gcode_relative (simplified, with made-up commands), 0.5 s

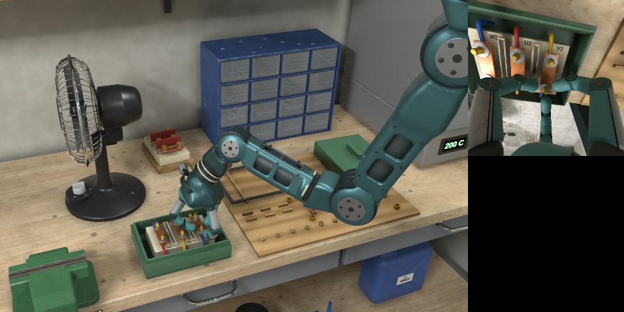R 505 113 57, 1 0 -100, -81 -59 -1, 27, tips 0 -23 136, 19 11 136, -19 11 136. Base. Camera -69 836 833, 48 -70 -53, -82 -57 2

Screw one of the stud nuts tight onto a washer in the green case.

G91 G1 X0.4 Y-0.7 Z20.5 A0.0 B0.0 C0.0 S28.6
